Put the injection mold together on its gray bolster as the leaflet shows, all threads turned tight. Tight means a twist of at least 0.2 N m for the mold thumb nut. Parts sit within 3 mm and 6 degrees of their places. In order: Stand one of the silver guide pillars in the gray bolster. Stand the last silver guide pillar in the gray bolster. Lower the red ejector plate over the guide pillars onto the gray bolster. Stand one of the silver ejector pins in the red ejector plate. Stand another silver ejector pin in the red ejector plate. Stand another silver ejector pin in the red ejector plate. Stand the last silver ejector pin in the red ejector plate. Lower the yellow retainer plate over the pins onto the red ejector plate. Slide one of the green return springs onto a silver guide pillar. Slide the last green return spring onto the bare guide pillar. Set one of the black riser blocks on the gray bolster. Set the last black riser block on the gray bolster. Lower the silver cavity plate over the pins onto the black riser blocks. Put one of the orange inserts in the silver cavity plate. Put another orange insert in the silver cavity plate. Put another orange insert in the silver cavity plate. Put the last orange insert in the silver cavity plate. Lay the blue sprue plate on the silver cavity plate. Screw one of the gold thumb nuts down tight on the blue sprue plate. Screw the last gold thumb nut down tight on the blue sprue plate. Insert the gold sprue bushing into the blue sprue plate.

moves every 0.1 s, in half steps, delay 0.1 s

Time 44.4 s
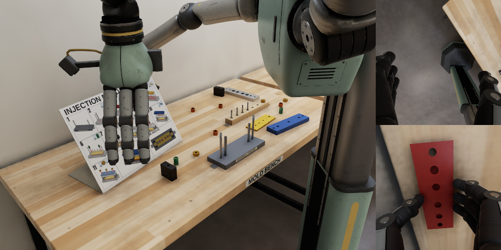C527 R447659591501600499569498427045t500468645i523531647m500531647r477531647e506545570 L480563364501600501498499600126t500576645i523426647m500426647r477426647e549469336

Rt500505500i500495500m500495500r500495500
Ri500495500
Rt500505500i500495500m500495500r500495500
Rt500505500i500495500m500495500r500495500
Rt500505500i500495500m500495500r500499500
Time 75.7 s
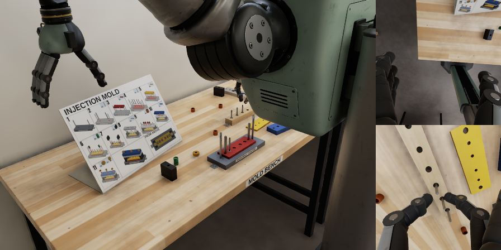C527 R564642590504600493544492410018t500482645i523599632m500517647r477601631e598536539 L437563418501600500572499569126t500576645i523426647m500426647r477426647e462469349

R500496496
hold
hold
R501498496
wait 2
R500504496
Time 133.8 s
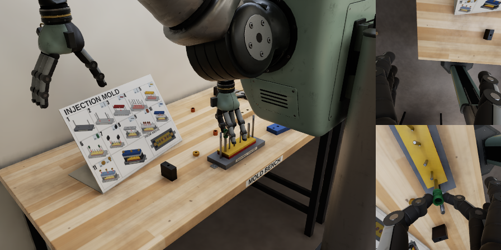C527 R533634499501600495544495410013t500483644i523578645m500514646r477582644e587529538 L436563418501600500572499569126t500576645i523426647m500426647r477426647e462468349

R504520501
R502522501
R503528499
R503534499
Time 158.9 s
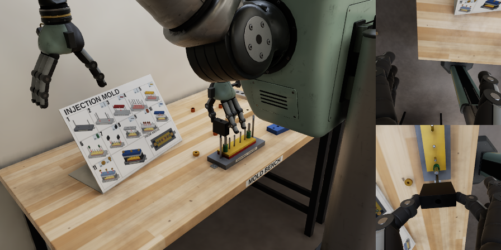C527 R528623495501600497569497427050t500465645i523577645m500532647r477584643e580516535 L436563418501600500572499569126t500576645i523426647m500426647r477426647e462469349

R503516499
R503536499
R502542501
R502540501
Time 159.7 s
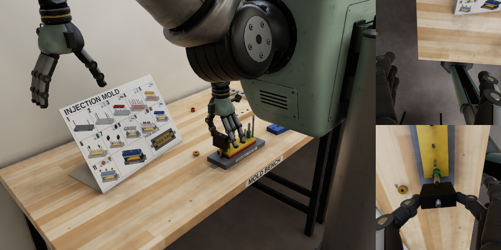C527 R528638495501600497569497427050t500465645i523577645m500533647r477584643e577526535 L436563418501600500572499569126t500576645i523426647m500426647r477426647e462469349

R503540499e489522496
R503538499
R503528499
R503516499
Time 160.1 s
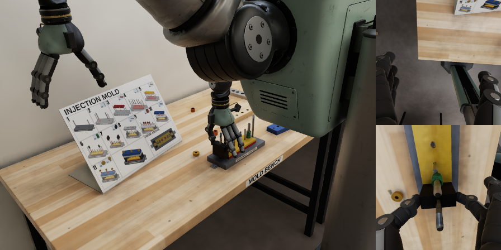C527 R528647495501600497569497427050t500465645i523577645m500533647r477584643e575531534 L436563418501600500572499569126t500576645i523426647m500426647r477426647e462469349

hold
R503500499t500513498m500480495r500504498
Rt500504499m500493499r500501499
Rt500499500m500501500r500499500
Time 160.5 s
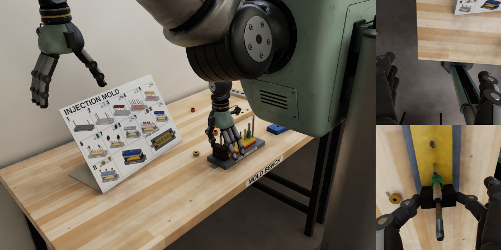C527 R528648495501600497569497427050t500465645i523577645m500533647r477585642e574533534 L436563418501600500572499569126t500576645i523426647m500426647r477426647e462469349

Rr500499501
Rt500499500
Rm500501500
Rt500497500i500505498m500503500r500502499
Rt500495500m500505500r500503498
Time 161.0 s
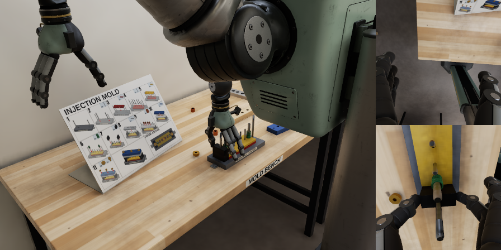C527 R528648495501600497569497427055t500463645i523577645m500535647r477585643e574533534 L436563418501600500572499569126t500576645i523426647m500426647r477426647e462469349

Rt500496500m500504500
Rt500498500i500511493m500502500r500507495
Ri500515490r500509494
Ri500516489r500514489
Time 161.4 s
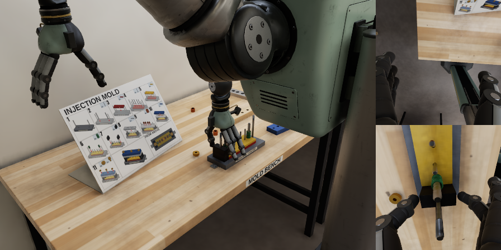C527 R528648495501600497569497427062t500459645i523584643m500539647r477586642e574533534 L436563418501600500572499569126t500576645i523426647m500426647r477426647e462469349

Ri500512491
Rr500506495
Ri500504497
R502496501
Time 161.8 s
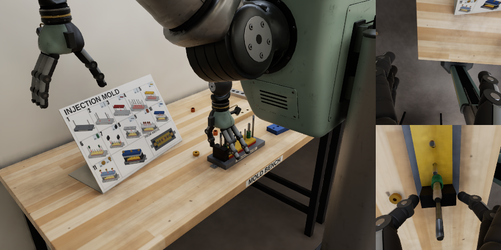C527 R528648495501600497569497427062t500459645i523600631m500539647r477595636e574533534 L436563418501600500572499569126t500576645i523426647m500426647r477426647e462469349

R502474501i500501499
R504448501r500505496
R509426515
R515414532500502500500
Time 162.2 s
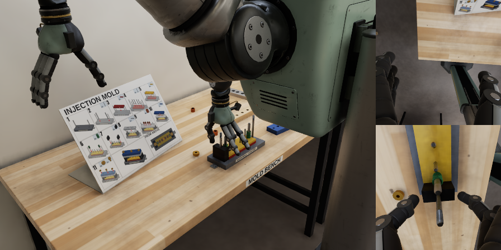C527 R528643495501600497569497427062t500459645i523602630m500539647r477596635e576530535 L436563418501600500572499569126t500576645i523426647m500426647r477426647e462469349

R522422558500504500500r500504496e559442513
R529442578500506500500t500498500m500502500r500504497e572454514
R534464591500508500500t500496500m500504500e575474513
R536480599500508500500
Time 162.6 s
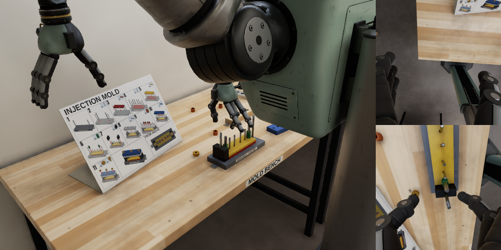C527 R532627507500600497567498425063t500459645i523602629m500539647r477600632e589518538 L436563418501600500572499569126t500576645i523426647m500426647r477426647e462469349

R535492600500506500500
R534498602500506500500
R535502600500508500500
R536508599501508498500
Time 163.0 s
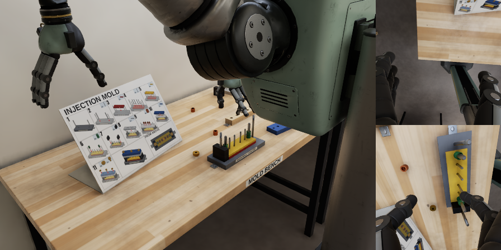C527 R540624529500600496563497422069t500456645i523602629m500543647r477602629e604517539 L436563418501600500572499569126t500576645i523426647m500426647r477426647e462469349

R536512599503506499500
R533514600502506501500
R534518598502508501500e514524502
R535522596500508500500e499524502
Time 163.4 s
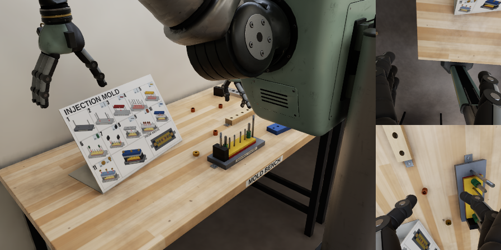C527 R548627551500600497558497419069t500456645i523602629m500543647r477603629e611519539 L437563418501600500572499569126t500576645i523426647m500426647r477426647e462469349

R533526595500506500500e490522503
R530526596502506501500e480528503
R533532593502508501500e475534503
R531530588502508501500e464532503
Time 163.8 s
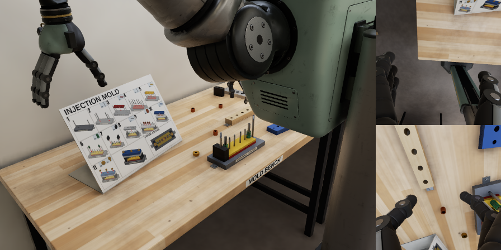C527 R556633573500600496554497416069t500456645i523602629m500543647r477603629e610525540 L437563418501600500572499569126t500576645i523426647m500426647r477426647e462469349

R525526571
R517518550502504501500
R510508523
hold
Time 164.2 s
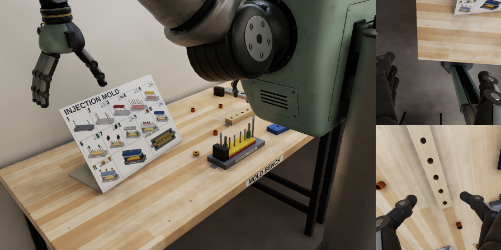C527 R562639589500600496550497414069t500456645i523602629m500543647r477603629e604531540 L437563418501600500572500569126t500576645i523426647m500426647r477426647e462469349

hold
hold
hold
hold
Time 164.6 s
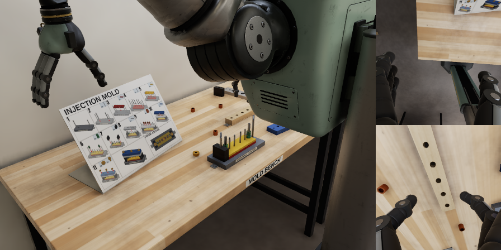C527 R562639590500600497550498413069t500456645i523602629m500543647r477603629e603531540 L437563418501600500572499569126t500576645i523426647m500426647r477426647e462469348

R499500497
R497500497
hold
hold
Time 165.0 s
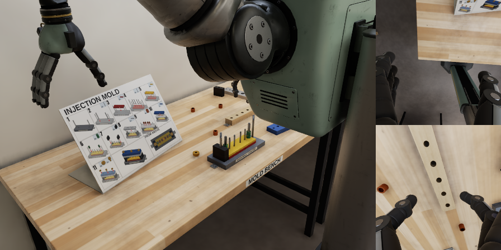C527 R562639590500600497550498413069t500456645i523602629m500543647r477603629e603531540 L437563418501600500572499569126t500576645i523426647m500426647r477426647e462469349

hold
B500498501
B500492504
B501484508
B502476513
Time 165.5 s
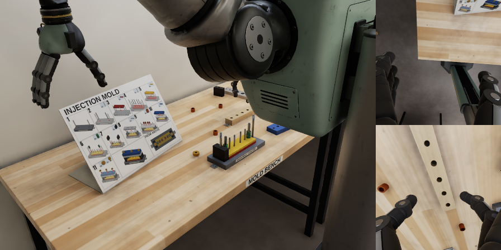C527 R561639591500600497550498414069t500456645i523602629m500543647r477603629e603531541 L437563418501600500572499570126t500576645i523426647m500426647r477426647e463469349

B503468517
B503460521
B504454524
B504449527
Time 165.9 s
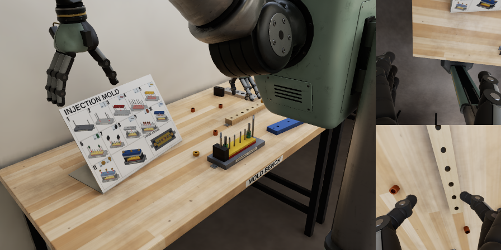C527 R561639600500600497555498416069t500456645i523602629m500543647r477603629e605531553 L445563421501600500568499573126t500576645i523426647m500426647r477426647e475469354

B505444529
B505441532
B506437534
B506436534
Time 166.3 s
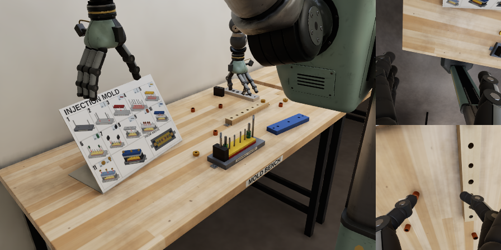C527 R559639617500600497562498422069t500456645i523602629m500543647r477603629e607531573 L460563428501600500561499579126t500576645i523426647m500426647r477426647e495469363

B506435534
B506436534
B506436534
B505439532
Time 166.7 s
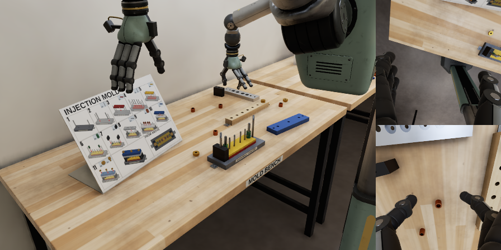C527 R554639636500600497570497429069t500456645i523602629m500543647r477603629e606531598 L476563439501600500553500585126t500576645i523426647m500426647r477426647e518469377

B505442531
B504447528
B504453525
B503460521
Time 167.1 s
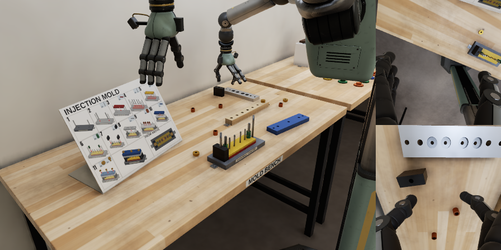C527 R549639653501600497576497436069t500456645i523602629m500543647r477603629e604531620 L490562449501600500544500590126t500576645i523426647m500426647r477426647e537469392

B503466518
B502473514
B501481511
B501490506
